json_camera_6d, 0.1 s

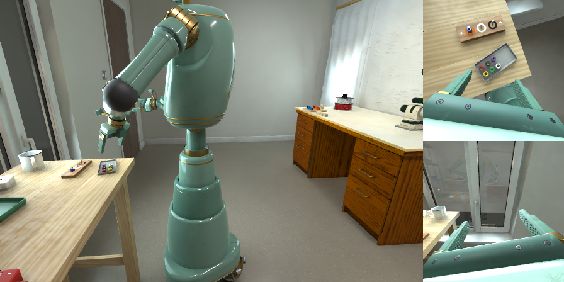R -498 -221 1375, -100 9 -3, -7 -56 83, 110. L -445 24 975, -38 80 47, 45 -28 85, 91. Base. Camera 1246, 0 -95 -31
{"right": {"position": [-0.498, -0.221, 1.375], "rotation": [-0.056, -0.827, -0.559, -0.071, -0.555, 0.829], "gripper": 0.110}, "left": {"position": [-0.445, 0.024, 0.975], "rotation": [-0.809, -0.532, 0.252, 0.449, -0.281, 0.848], "gripper": 0.091}, "base": [0.000, 0.000, 0.000]}

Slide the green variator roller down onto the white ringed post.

{"right": {"position": [-0.498, -0.221, 1.376], "rotation": [-0.056, -0.827, -0.560, -0.071, -0.556, 0.828], "gripper": 0.110}, "left": {"position": [-0.447, 0.031, 0.978], "rotation": [-0.809, -0.532, 0.252, 0.449, -0.282, 0.848], "gripper": 0.051}, "base": [0.000, 0.000, 0.000]}
